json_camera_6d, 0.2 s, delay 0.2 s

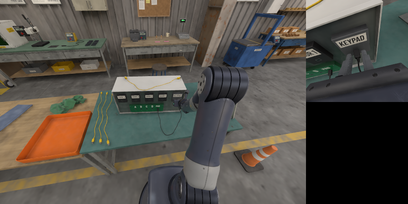R 200 -11 826, -3 -17 99, 100 -3 3, 27. Base. Head 0 45. Camera 760, 0 -71 -70
{"arm": {"position": [0.200, -0.011, 0.826], "rotation": [-0.028, -0.985, -0.170, 0.999, -0.033, 0.027], "gripper": 0.027}, "base": [0.000, 0.000, 0.000], "head": [-0.001, 0.781]}

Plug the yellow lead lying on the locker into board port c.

{"arm": {"position": [0.182, -0.006, 0.788], "rotation": [-0.036, -0.983, -0.179, 0.996, -0.050, 0.073], "gripper": 0.027}, "base": [0.000, 0.000, 0.000], "head": [0.001, 0.780]}
